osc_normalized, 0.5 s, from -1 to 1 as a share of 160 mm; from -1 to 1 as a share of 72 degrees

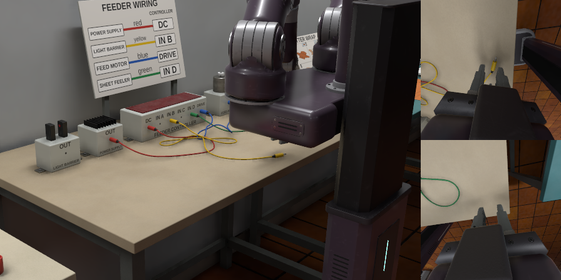R 238 -692 104, 1 1 -100, -1 -100 -1, 28. L 225 -197 57, 0 1 -100, -95 32 1, 28. Base. Camera -628 1194 613, 59 -74 -33, -78 -63 2

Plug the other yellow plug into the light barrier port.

[-0.033, -0.052, -0.001, 0.000, 0.000, 0.000, 0.39, -0.004, -0.008, 0.001, 0.000, 0.000, 0.000, 0.41, 0.000, 0.000, 0.000]
